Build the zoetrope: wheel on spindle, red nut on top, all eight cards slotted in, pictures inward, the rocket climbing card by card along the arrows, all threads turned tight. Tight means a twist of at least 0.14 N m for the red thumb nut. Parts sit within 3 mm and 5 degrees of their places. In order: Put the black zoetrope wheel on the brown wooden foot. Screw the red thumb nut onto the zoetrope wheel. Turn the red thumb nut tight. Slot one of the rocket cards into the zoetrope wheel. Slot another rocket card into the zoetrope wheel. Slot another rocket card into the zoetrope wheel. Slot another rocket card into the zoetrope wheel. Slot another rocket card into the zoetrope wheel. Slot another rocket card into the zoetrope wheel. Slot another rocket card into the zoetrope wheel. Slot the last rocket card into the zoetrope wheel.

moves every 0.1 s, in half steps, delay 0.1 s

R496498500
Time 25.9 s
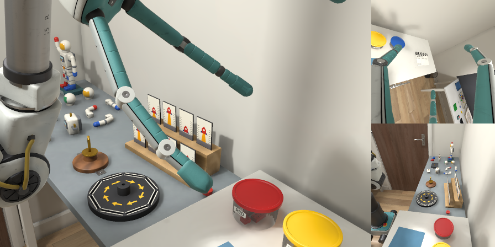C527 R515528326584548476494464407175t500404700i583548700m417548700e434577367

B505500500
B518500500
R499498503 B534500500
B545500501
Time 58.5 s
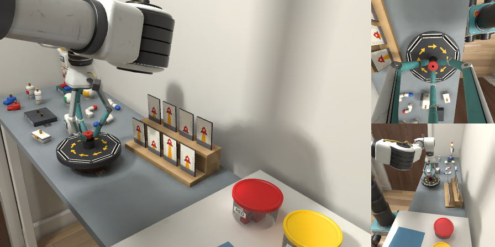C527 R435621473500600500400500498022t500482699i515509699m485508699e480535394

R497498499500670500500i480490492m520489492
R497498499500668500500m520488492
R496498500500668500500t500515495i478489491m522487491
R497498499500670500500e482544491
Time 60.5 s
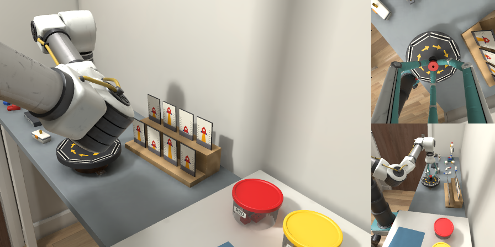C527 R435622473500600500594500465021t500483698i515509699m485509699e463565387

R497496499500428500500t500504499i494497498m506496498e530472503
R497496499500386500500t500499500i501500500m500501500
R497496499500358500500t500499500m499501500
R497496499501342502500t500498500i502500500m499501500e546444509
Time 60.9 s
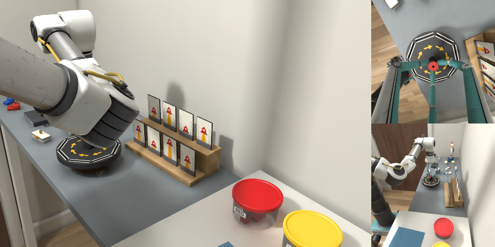C527 R435622473500600500600500492023t500482698i515511699m484509700e466562388

R498498501501336502500t500498500i502500500m499502500
R498498501500332500500t500497500i502500500m499502500
R499498498500332500500t500499500
R497498499500332500500i502501500
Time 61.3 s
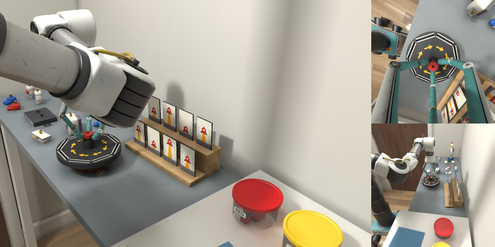C527 R435621473500600500572500569029t500479699i518511699m482510700e473554389

R497498499498332501500t500499501m498501500e526446514
R498498501498330501500
R500498500500330500500t500498501i501500500
R499498498500330500500t500499500
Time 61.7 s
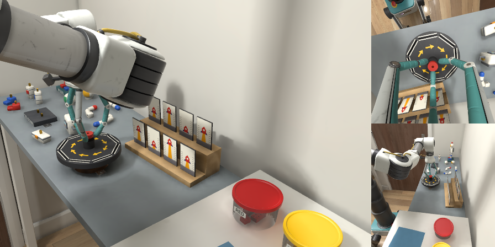C527 R435621473500600500491500600032t500478699i519512700m480512700e477546391

R499498498500332500500
R497498499500332500500e513454514
R498498501500330500500
R496498500500330500500
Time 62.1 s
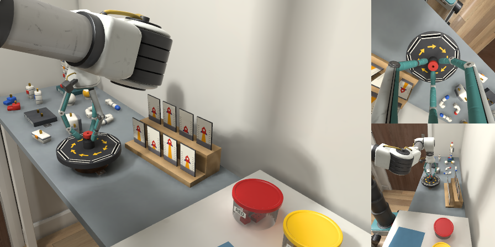C527 R435621473500600500417500556034t500477699i520512700m479512700e479539393

R496498500500330500500
R497498499500330500500
R497498499500330500500e503462512
R498498501500330500500
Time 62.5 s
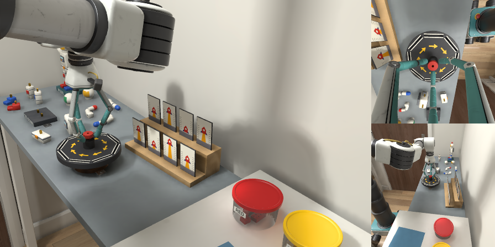C527 R435621473500600500405500470034t500477699i520512700m479512700e481533394

R497498499500332500500
R498498501500332500500
R497498499500334500500t500502500i498498500m503498500
R498498501500344500500t500505500i496497500m505497500e500472509
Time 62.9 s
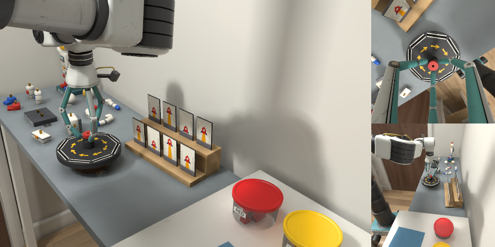C527 R435622473500600500464500407034t500477699i520512700m479512700e481528396

R497498499500370500500i496497500m505497500
R497498499500440500500t500505500i495498500m505497500
R497498499500518500500t500503499i496498499m505498498
R497498499500588500500t500509497i488492496m514493495
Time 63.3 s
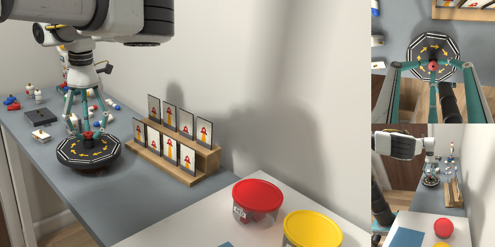C527 R435621473500600500533500406025t500481700i517510700m483509700e481524397

R497498499500632500500t500516494i480488491m522488491e501520493
R497498499502654499500t500518493i477488490m522487490
R497498499500664500500t500517494i477489490
R497498499500668500500
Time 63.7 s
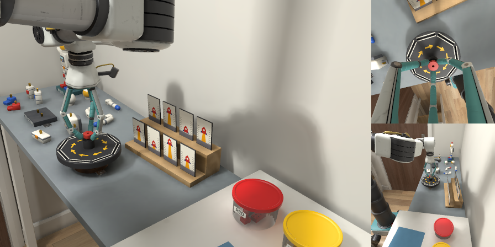C527 R435622473500600500479500402022t500483699i516508699m486509699e481527396

R497496499500670500500m521487491e497530493
R497498499499670498500
R497496499499670498500
R497498499500670500500
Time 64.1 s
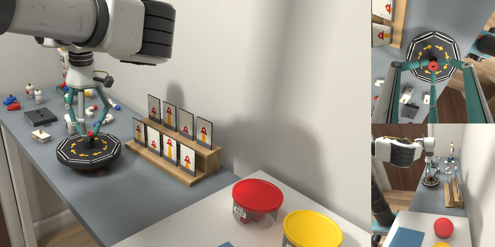C527 R435622473500600500411500454022t500483698i516508699m485509699e481532395

R497496499500670500500
R497496499500670500500e491536491
R497496499500670500500
R496498500500670500500
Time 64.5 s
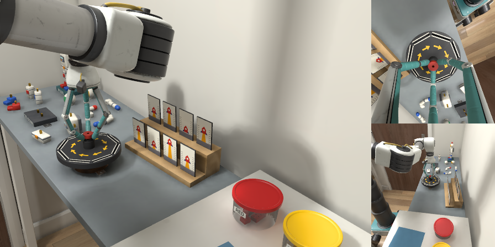C527 R435622473500600500409500541022t500483698i515509699m485509699e480538393

R496496500500670500500
R496498500500670500500e481544491
R496496500500670500500
R496496500500670500500
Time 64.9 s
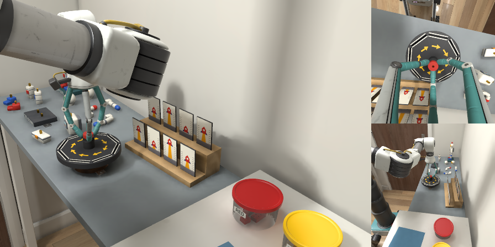C527 R435622473500600500475500597022t500483698i515509699m485508699e478545391

R496496500500670500500
R496498500500670500500e471548489
R496498500500670500500
R496496500500668500500
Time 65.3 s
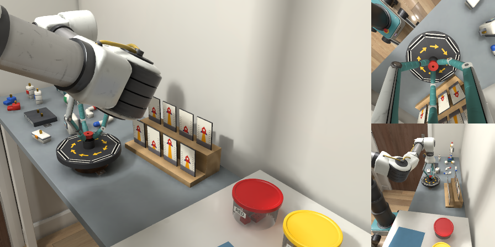C527 R435622473500600500560500580022t500483698i515509699m485508699e474552389

R496496500500666500500
R497496499500654500500e461548492
R497498499499630498500t500512497i484490494m517490494
R497496499499560498500t500504499i494497498m506496498
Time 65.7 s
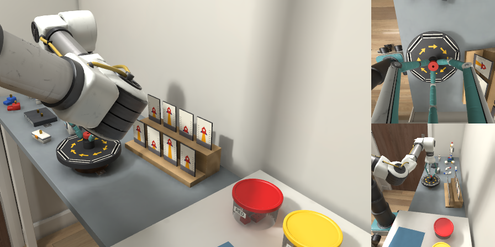C527 R435622473499600500600501505022t500483698i515509699m485509699e468560387

R496498500499482498500t500499500i500501500m499500500
R498496501500412500500t500499500i500501500m498500500e529466506
R498498501500368500500t500498500i501500500m498501500
R499498498500346500500t500497500i502500500m499501500
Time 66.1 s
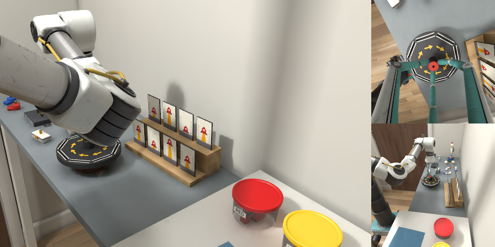C527 R435622473500600500600500493025t500482699i516511699m483509700e467561388

R497498499500336500500m499502500e541444512
R497498499500332500500
R497498499500332500500t500499500i502501500m498501500
R497498499500330500500t500499501
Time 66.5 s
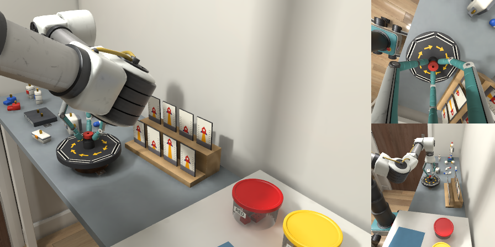C527 R435622473500600500572500569030t500479699i518511699m481511700e473553389

R497498499498330501500t500498501e526448512
R497498499498330501500
R500498500498332501500
R500498500500332500500
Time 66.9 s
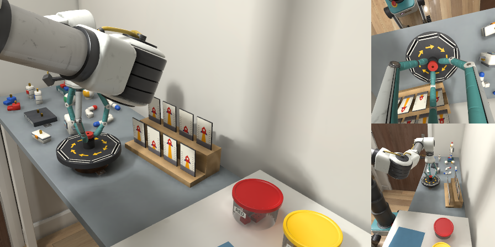C527 R435622473500600500491500600033t500477700i520512699m480511700e477545391

R500498500500332500500e516452510
R497500499500330500500
R498498501500330500500
R497498499500330500500
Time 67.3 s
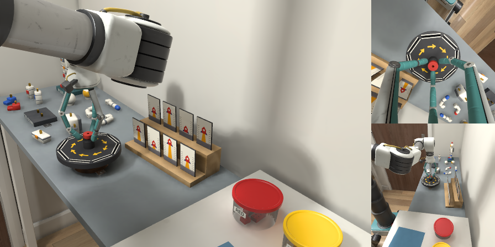C527 R435622473500600500417500556033t500477700i520512699m480511700e479538393

R497498499500330500500
R497498499500330500500e507462510
R497498499500330500500
R496498502500330500500
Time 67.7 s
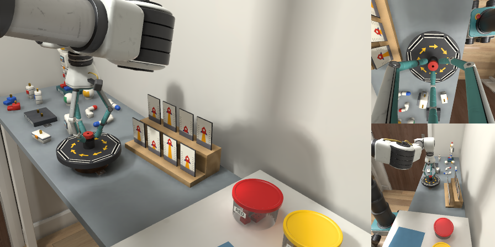C527 R435622473500600500405500470033t500477700i520512699m480511700e481533394

R497498499500332500500
R498498501500332500500e501468511
R497498499500334500500t500503500i498498500m503498500
R496496502500346500500t500505500i496497500m505497500
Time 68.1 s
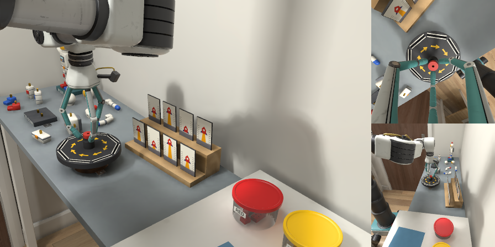C527 R435622473500600500464500407033t500477700i520512699m480511700e481528396

R497498499500366500500t500505500m505497500
R497498499500406500500t500505500i496498500m505498500
R497498499500446500500t500504499i496497499m506498498
Rt500509496i488492495m515494494
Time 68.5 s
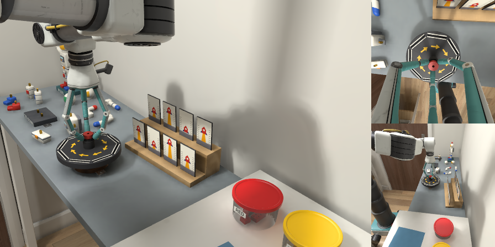C527 R435622473500600500536500407025t500482700i517510700m483509700e481524397

Rt500516494i480487492m522489491
Rt500518493i478486490m524488490
Rt500511496i485490494m517492494
R497498499500506500500t500511497
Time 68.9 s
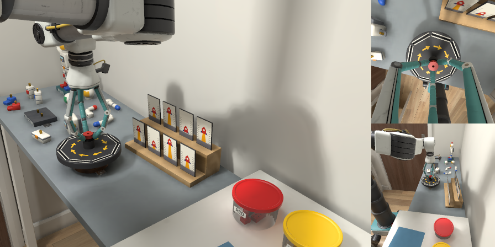C527 R435622473500600500546500411021t500483699i515509699m485508699e481524397

R497498499500534500500
R497498499500570500500m517493494e501506497
R497498499500610500500
R497498499499640498500
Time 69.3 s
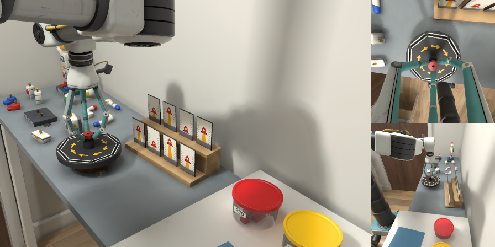C527 R435622473499600500527500404022t500483699i516508699m486509699e481525397

R497498499499658498500i484493494m515491494
R497498499499666498500
R497498499500668500500e498528492
R497498499500668500500t500513496i483492494m516490494
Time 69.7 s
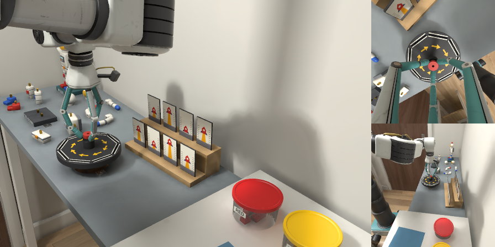C527 R435622473500600500449500414022t500482699i516508699m485508699e481528396

R497498499500670500500t500512496i484493494m515491494
R497498499499670498500
R497498499499670498500t500514496i482491493m518490493
R497498499499670498500t500513496i483492494m517491493e491534491
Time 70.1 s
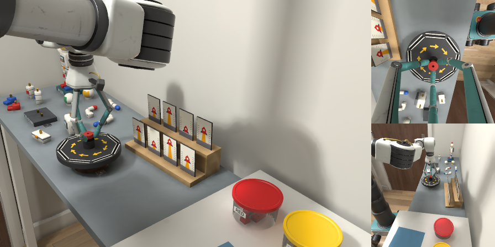C527 R435622473500600500401500486022t500483699i515509699m485508699e481533394

R497498499500670500500t500514496i481490493m519490493
R497498499500670500500t500512496i484492494m517491493
R496498500500670500500t500514496i481490493m519489493
R496498500500670500500t500512496i483492494m517490493e486542489
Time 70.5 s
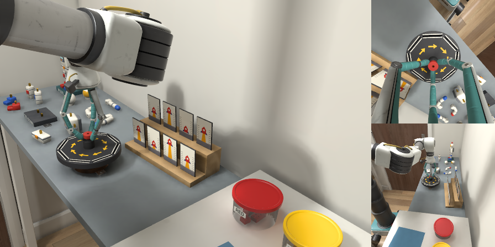C527 R435622473500600500427500569022t500483699i515509699m485508699e479539393

R496498500500670500500t500511497i484492495m516491494
R496496500500670500500t500513496i483491494m518490493
R496498500500670500500t500515495i480489492m521489491
R496498500499670498500t500517494i478488490m523488490e475548490
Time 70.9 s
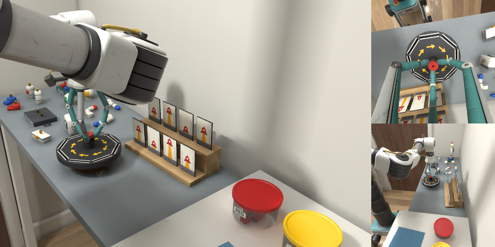C527 R435622473499600500519500598022t500483699i515509699m485508699e476548390

R496498500499670498500i478488491
R496496500499668498500
R496496500500668500500t500513496i481490493m519489492
R496498500502666499500t500515495i479489491m521487491e464550488
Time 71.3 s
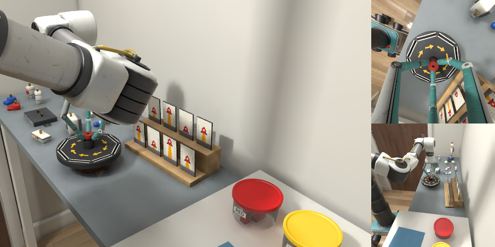C527 R435622473500600500583500556021t500483698i515509699m485509699e473554389

R496498502502656499500t500516495i478488491m523487490
R498498501499630498500t500512496i483491493m517490493
R498498501500560500500t500504499i494497498m506497498
R498496501500482500500t500499500i501500500m499500500
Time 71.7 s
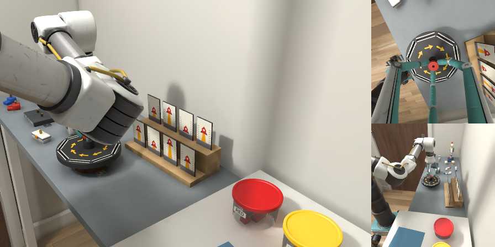C527 R435622473500600500598500478022t500483698i515510699m485509699e466562387

R497496499500412500500t500498500i501500500m499501500e529468506
R497498499500368500500t500498500i502500500m499501500
R497498499500346500500t500498500i502501500m499502500
R497498499500336500500t500498500i502501500m499502500e539444513
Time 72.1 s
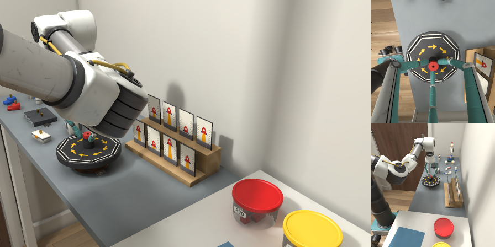C527 R435622473500600500598500522027t500481699i517510699m482510700e469559388

R497498499500332500500
R499498498500332500500t500499500i501500500m498501500
R497498499500330500500t500499500i501500500
R498498501500330500500t500498501e526446512
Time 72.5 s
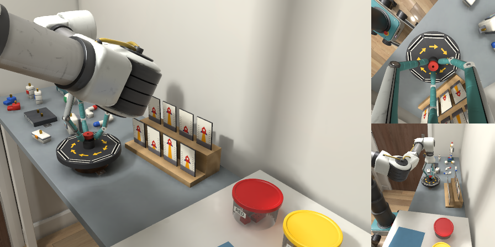C527 R435622473500600500545500589031t500479699i519511699m481512700e474551390

R498498501500330500500
R500498500500332500500
R497498499498332501500
R497498499500332500500
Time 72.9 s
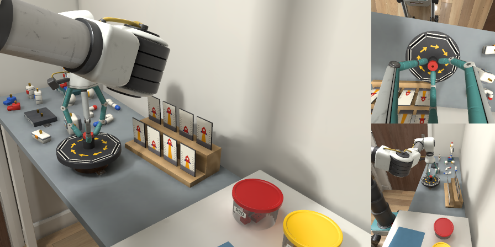C527 R435622473500600500459500591033t500477700i520511699m480512700e478543392

R497498499500330500500e510456513
R497500499500330500500
R500498500500330500500
R497498499500330500500
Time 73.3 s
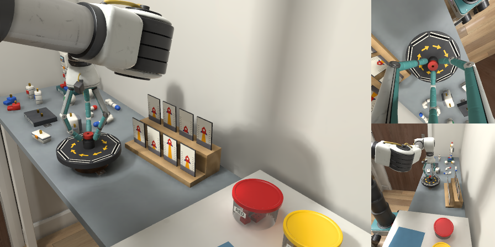C527 R435622473500600500403500525033t500477700i520511699m480512700e480537393

R498498501500330500500e504462514
R497498499500330500500
R497498499500332500500
R497498499500332500500
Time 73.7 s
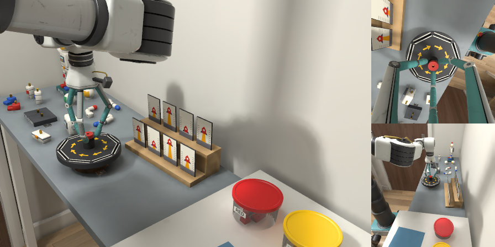C527 R435622473500600500420500440033t500477700i520511699m480512700e481531395

R497498499500330500500e501468511
R496498500500332500500t500503500i498499500m503498500
R496498502500344500500t500505500i496498500m505497500
R496498500500372500500t500505500
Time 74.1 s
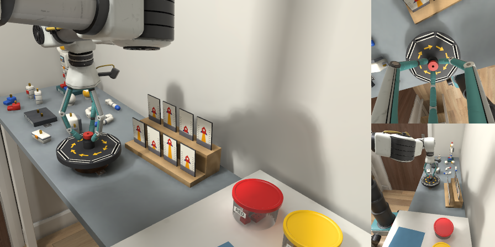C527 R435622473500600500496500400030t500479700i519511699m481511700e481526397

R498498501500438500500t500505500i496498500m505497500
R497498499500512500500t500504498i495497498m505497498
R497498499500578500500t500510496i487492495m514493494e502510495
R497498499500620500500t500516493i479487491m522488490
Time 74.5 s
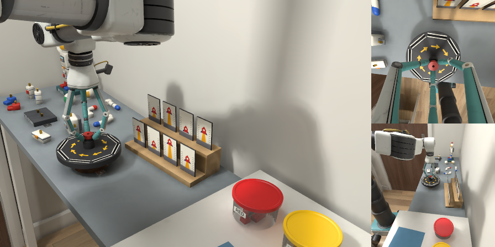C527 R435622473500600500527500404024t500482699i516510699m484509700e481524397

R497498499502640499500t500517494i478488491m522487491
R497498499500650500500m520487491
R497496499500652500500i478489491e500524491
R497496499500654500500
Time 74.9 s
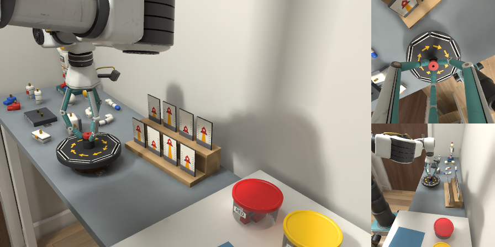C527 R435622473500600500457500410021t500483698i516509699m486508699e481527396

R497496499499654498500
R497496499499654498500
R497496499500654500500e495530494
R497496499500654500500
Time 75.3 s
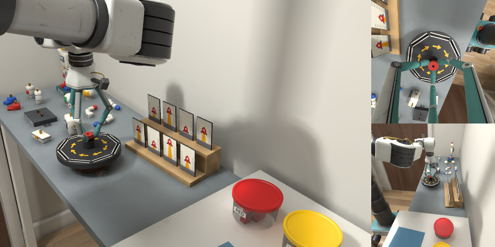C527 R435622473500600500402500479021t500483698i515509699m485508699e481533394

R497496499500654500500
R496496497500654500500
R495496498500656500500e491534491
R495496498500654500500
